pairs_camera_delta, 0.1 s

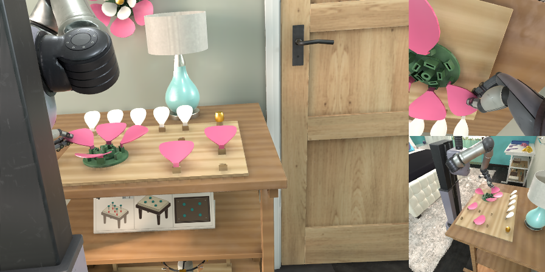R -376 10 1113, 58 -6 81, -30 91 29, 1, tips 13 30 105, 17 44 106, 3 44 104, -11 42 103. Base. Camera 1237, -7 -93 -35

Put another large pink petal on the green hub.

position x=+0 y=-1 z=+0 rotation rx=+0.1 ry=+0.1 rz=-0.2 grip=+4 thumb thumb_x=+0 thumb_y=-1 thumb_z=+0 index index_x=+0 index_y=+3 index_z=+1 middle middle_x=+1 middle_y=+3 middle_z=+0 ring ring_x=+0 ring_y=+3 ring_z=+0
